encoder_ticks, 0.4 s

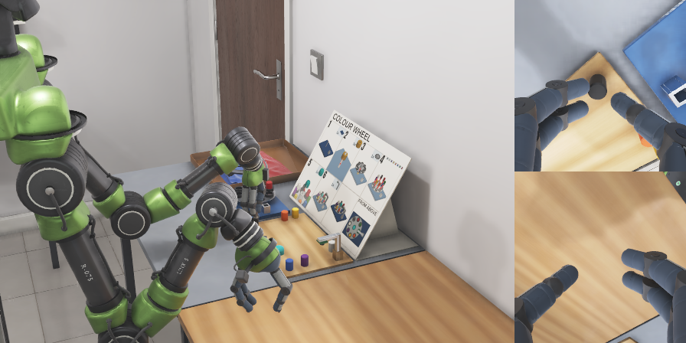R joints 12 8 142 -17 -108 -162, 446 -324 142, 9 1 -100, -77 64 -7, 40, tips 0 -29 145, 12 27 146, -12 28 147. L joints -5 26 97 -29 -94 -139, 635 226 58, 0 0 -100, 70 71 0, 19, tips 0 18 146, 12 -18 147, -12 -18 146. Torso joints 507. Base. Camera 15 -1468 972, 32 86 -40, 93 -36 -2
2180,2141,3661,1850,821,200,40,0,-29,145,12,27,146,-12,28,147,1991,2341,3155,1712,977,461,19,0,18,146,12,-18,147,-12,-18,146,507,0,0,2048

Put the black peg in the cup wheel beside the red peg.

2179,2141,3661,1850,821,200,39,0,-29,145,12,27,146,-12,27,147,1988,2334,3147,1707,991,470,20,0,19,145,12,-18,147,-12,-18,146,507,0,0,2048
